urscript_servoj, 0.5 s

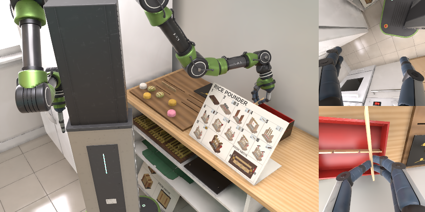R joints 77 25 68 -28 -80 -113, 174 -766 141, 13 10 -99, 78 60 16, 0, tips 0 -8 144, 12 7 146, -12 7 146. L joints 3 -49 131 0 -108 0, 145 223 124, 25 1 -97, -97 -5 -25, 126, tips 0 75 145, 12 -74 147, -12 -74 147. Torso joints 836. Base. Camera -1080 -182 987, 83 -5 -56, -7 -100 -2
servoj([1.3448, 0.4367, 1.1833, -0.4891, -1.4004, -1.9678]) # right
rq_move(255) # right
set_thumb([0.000, -0.008, 0.144]) # right
set_index([0.012, 0.007, 0.146]) # right
set_middle([-0.012, 0.007, 0.146]) # right
servoj([0.0571, -0.8471, 2.2804, -0.0010, -1.8804, -0.0048]) # left
rq_move(0) # left
set_thumb([0.000, 0.075, 0.145]) # left
set_index([0.012, -0.074, 0.147]) # left
set_middle([-0.012, -0.074, 0.147]) # left
set_torso([0.836])
set_base([0.000, 0.000, 0.0000])

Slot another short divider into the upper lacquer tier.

servoj([1.3908, 0.5329, 1.0027, -0.5068, -1.3637, -1.8657]) # right
set_thumb([0.000, 0.013, 0.132]) # right
set_index([0.012, -0.012, 0.136]) # right
set_middle([-0.012, -0.012, 0.136]) # right
servoj([0.0607, -0.8466, 2.2798, -0.0030, -1.8804, -0.0082]) # left
set_base([0.000, 0.000, -0.0001])
